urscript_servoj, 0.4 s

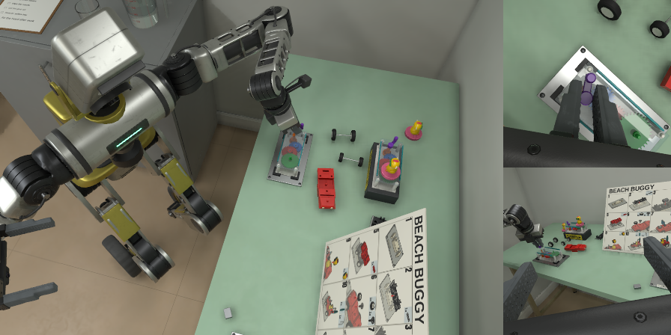R joints -3 68 57 122 -41 67 -23, 308 -276 311, 49 87 -7, 87 -48 4, 110. L joints 110 79 -90 135 -98 111 110, 338 360 80, 22 37 -90, 86 -52 0, 13. Torso joints 229. Base. Camera 718 -197 961, -37 37 -85, 72 69 -1
servoj([-0.0561, 1.1818, 0.9972, 2.1372, -0.7233, 1.1747, -0.4090]) # right
rq_move(0) # right
servoj([1.9169, 1.3707, -1.5778, 2.3483, -1.7131, 1.9360, 1.9135]) # left
rq_move(225) # left
set_torso([0.229])
set_base([0.000, 0.000, 0.0000])

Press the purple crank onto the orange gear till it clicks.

servoj([-0.0561, 1.1828, 0.9971, 2.1371, -0.7229, 1.1744, -0.4087]) # right
servoj([1.9017, 1.3779, -1.5873, 2.3547, -1.7284, 1.9200, 1.9173]) # left
rq_move(254) # left
